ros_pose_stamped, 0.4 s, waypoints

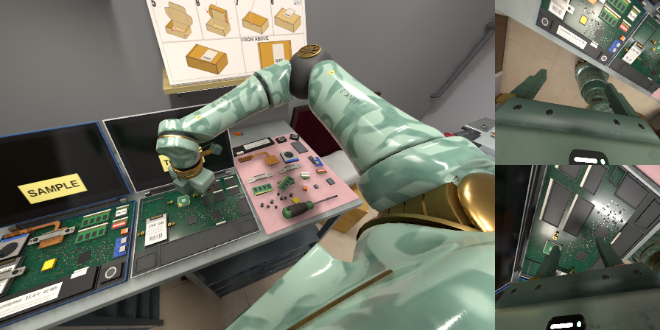R 449 -92 65, 1 0 -100, -91 -42 0, 68. L 401 284 272, 0 0 -100, 0 -100 0, 110. Base. Head -36 46. Camera 149 -47 480, 56 -41 -72, -59 -81 0
right_pose: {position: {x: 0.4494, y: -0.0925, z: 0.0648}, orientation: {x: -0.843, y: 0.538, z: -0.002, w: 0.001}}
right_gripper: {position: 0.0677}
left_pose: {position: {x: 0.4011, y: 0.2837, z: 0.2722}, orientation: {x: 1.000, y: 0.000, z: 0.000, w: 0.001}}
left_gripper: {position: 0.1100}
base: {forward: 0.0000, left: 0.0000, turn_left: 0.000}
head: {pan: -0.627, tilt: 0.803}

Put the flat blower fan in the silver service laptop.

right_pose: {position: {x: 0.4426, y: -0.1959, z: 0.0643}, orientation: {x: -0.610, y: 0.792, z: -0.003, w: -0.001}}
left_pose: {position: {x: 0.4014, y: 0.2839, z: 0.2718}, orientation: {x: 1.000, y: 0.001, z: 0.000, w: 0.000}}
head: {pan: -0.624, tilt: 0.803}
